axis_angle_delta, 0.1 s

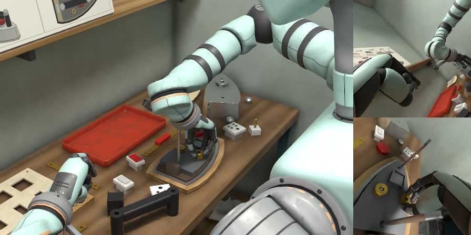R 430 -188 52, -1 -1 -100, -31 -95 1, 12, tips 13 27 104, 20 55 105, 4 49 104. L 450 132 167, 34 -78 -53, -20 49 -85, 0, tips 18 -37 67, 15 -39 104, 5 -37 62. Base. Camera -43 596 650, 50 -72 -49, -82 -58 3

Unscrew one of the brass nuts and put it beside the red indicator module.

right position: 0.3 0.1 0.1; rotation: 0.68 -0.73 -0.06 0.4; gripper: 0.0; thumb: 0.1 1.2 -0.4; index: -0.1 -1.3 -0.4; middle: 0.0 -0.3 -0.2
left position: 0.1 0.0 -0.1; rotation: 0.73 0.67 0.17 0.1; thumb: 0.0 0.0 0.0; index: 0.0 -0.1 0.1; middle: 0.0 0.0 0.0
base: 0.0 0.0 0.0
